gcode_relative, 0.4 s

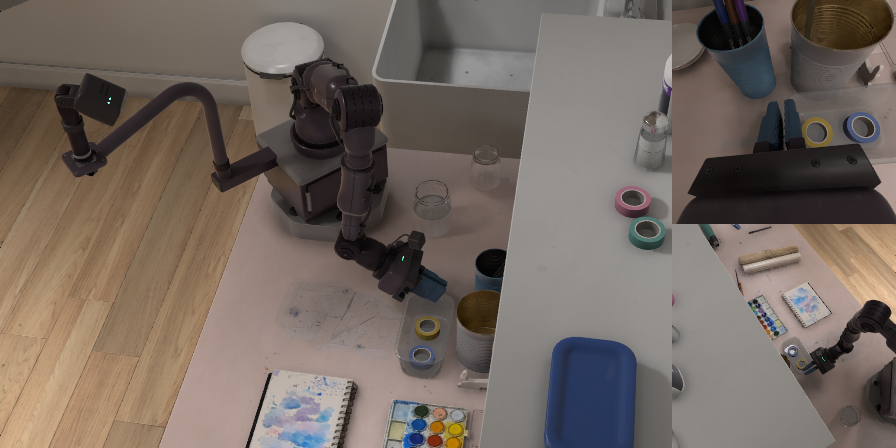R 375 -4 71, 65 57 -50, 70 -71 11, 7. Camera 1468 -788 1639, -61 33 -72, 54 84 -8

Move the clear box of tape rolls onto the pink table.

G91 G1 X0.3 Y0.4 Z-0.1 A0.0 B0.0 C0.0 S45.5
